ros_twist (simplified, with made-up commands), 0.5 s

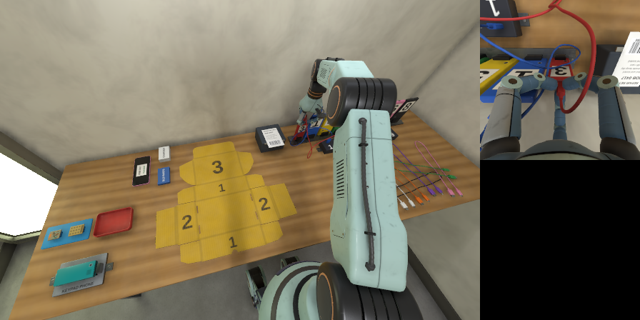R 597 -258 905, 0 0 -100, 50 87 0, 10, tips 0 -13 131, 12 6 131, -11 6 131. Base. Camera 43 193 1509, 56 -14 -82, -24 -97 0

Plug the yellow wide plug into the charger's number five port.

twist: {linear: {x: 0.000, y: -0.001, z: 0.007}, angular: {x: 0.00, y: 0.00, z: 0.00}}
gripper: {position: 0.022}
thumb: {thumb_x: 0.000, thumb_y: -0.001, thumb_z: 0.001}
index: {index_x: 0.000, index_y: 0.001, index_z: 0.000}
middle: {middle_x: -0.001, middle_y: 0.002, middle_z: 0.001}
cmd_vel: {linear: {x: 0.000, y: 0.000}, angular: {z: 0.000}}
